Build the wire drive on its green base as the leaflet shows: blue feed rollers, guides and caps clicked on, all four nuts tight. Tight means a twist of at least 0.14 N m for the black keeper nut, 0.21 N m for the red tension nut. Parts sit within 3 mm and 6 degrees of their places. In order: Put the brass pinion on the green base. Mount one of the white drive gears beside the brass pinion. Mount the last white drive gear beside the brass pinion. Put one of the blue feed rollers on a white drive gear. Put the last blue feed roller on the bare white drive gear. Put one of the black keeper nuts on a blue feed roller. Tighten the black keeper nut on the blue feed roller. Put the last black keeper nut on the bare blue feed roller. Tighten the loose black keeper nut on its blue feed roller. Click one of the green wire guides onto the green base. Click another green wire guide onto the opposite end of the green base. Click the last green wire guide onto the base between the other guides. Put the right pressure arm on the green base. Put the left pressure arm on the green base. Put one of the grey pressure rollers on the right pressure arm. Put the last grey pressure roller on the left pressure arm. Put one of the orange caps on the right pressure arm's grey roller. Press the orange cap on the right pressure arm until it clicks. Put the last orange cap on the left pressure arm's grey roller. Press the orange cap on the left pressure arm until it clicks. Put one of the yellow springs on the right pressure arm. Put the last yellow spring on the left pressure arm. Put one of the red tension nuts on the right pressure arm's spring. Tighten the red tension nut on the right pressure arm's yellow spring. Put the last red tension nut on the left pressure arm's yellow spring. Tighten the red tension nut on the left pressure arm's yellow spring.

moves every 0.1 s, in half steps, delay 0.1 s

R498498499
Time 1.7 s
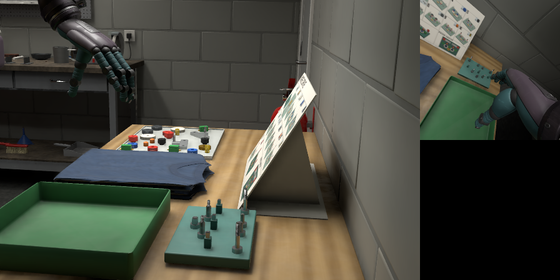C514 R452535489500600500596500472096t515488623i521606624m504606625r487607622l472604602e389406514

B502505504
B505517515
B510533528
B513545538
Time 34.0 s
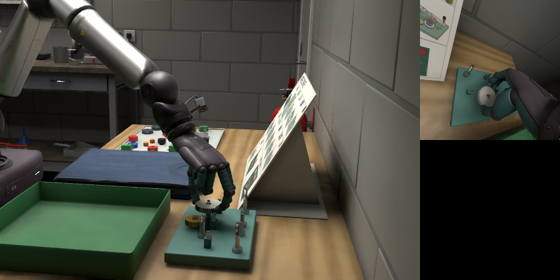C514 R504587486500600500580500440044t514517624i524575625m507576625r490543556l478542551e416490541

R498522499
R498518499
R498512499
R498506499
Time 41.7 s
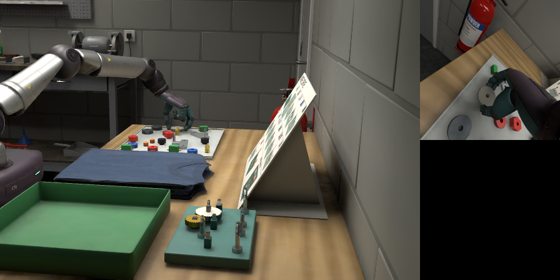C514 R478596698500600500600500501044t515517625i524576625m507576625r490540562l479539556e398533624

R504442421r500500497l500500498
R508446390
R511450363e457388439
R513456344r500501498l500501499
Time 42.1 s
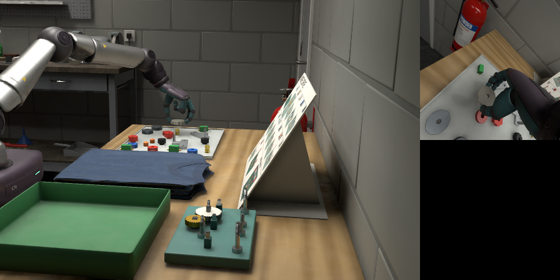C514 R479587687500600500600500501044t515517625i524576626m506575625r490540559l479540553e393518618

R512462335
R512470330
R512474330r499501499l500501499
R514478331
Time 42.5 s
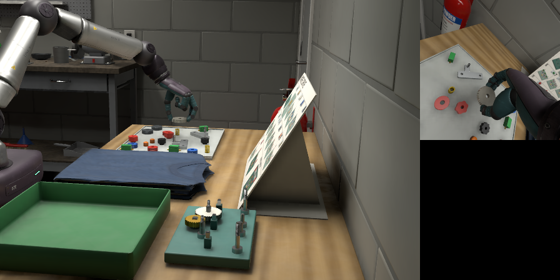C514 R482580661500600500600500501044t515517625i524576626m506575625r491541557l479541552e388500605

R514480331
R512484330r500502499
R512486330500502500500
R512488330
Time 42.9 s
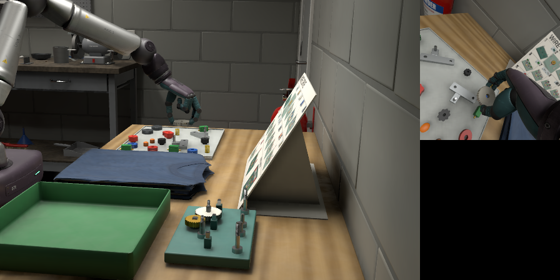C514 R485577632500600500600500501044t515517625i524576626m506575625r490542556l478542551e386489590

R514488331
R512490330
R512490330
R512492330
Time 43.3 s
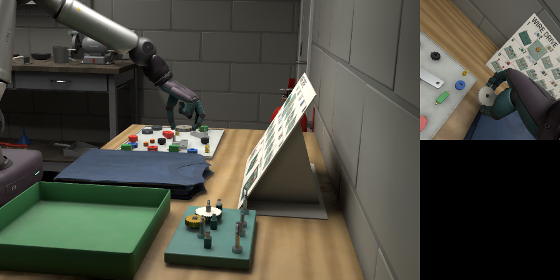C514 R487575604500600500600500500044t515517625i524576626m506575625r490543556l478542551e386482575

R514492331
R514494331
R512496330
R512496330
